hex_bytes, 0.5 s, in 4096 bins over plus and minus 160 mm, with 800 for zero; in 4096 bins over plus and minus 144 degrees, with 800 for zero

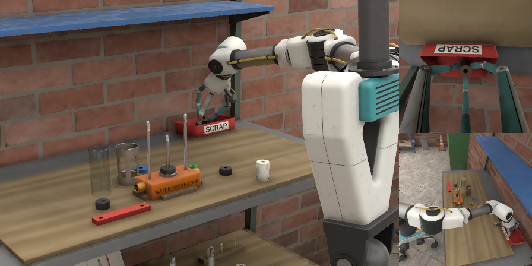R 9 582 2116, -29 84 46, -96 -23 -19, 27, tips 0 -19 198, 17 10 199, -18 11 199. Base. Camera 637, 0 29 96, 100 1 0

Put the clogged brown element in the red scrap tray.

8057FD804800800800D2980074E83293C8918746DD889868800800800
